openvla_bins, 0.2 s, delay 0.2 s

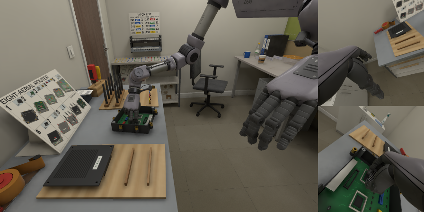R -121 75 875, 1 90 44, -12 44 -89, 26, tips 14 27 123, 22 61 123, 5 75 125, -12 43 56, -28 40 51. L 221 41 319, 3 88 47, 95 -17 26, 96, tips 15 12 123, 26 -105 124, 5 -106 125, -16 -106 122, -40 -102 103. Base. Camera 1366, -3 -88 -47

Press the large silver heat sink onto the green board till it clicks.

126 125 125 128 128 128 28 128 128 128 128 128 128 128 128 128 128 128 128 128 128 128 128 128 128 128 128 128 255 128 128 128 128 128 128 128 128 128 128 128 128 128 128 128 128 128 128
